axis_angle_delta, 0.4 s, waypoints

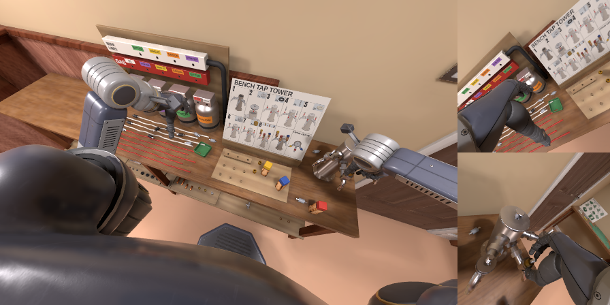R 477 -327 995, 2 -1 -100, 54 -84 2, 27, tips 15 26 124, 23 68 125, 6 68 125, -10 41 66, -21 39 59. L 382 295 1131, 0 0 -100, -100 0 0, 96, tips 15 12 123, 21 -106 124, 4 -106 125, -13 -107 122, -28 -104 102. Base. Camera 99 23 1508, 50 18 -85, 33 -94 0

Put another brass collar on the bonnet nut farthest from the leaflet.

right position: 0.4 2.6 6.6; rotation: -0.90 -0.41 0.13 0.4; gripper: 2.7; thumb: 0.0 0.0 0.1; index: 0.0 -0.1 0.1; middle: 0.0 -0.2 -0.1; ring: 0.0 0.0 -0.1; little: 0.0 0.1 0.0
left position: 0.0 0.1 0.0; rotation: 0.01 -1.00 -0.01 0.1
base: 0.0 -0.1 0.0
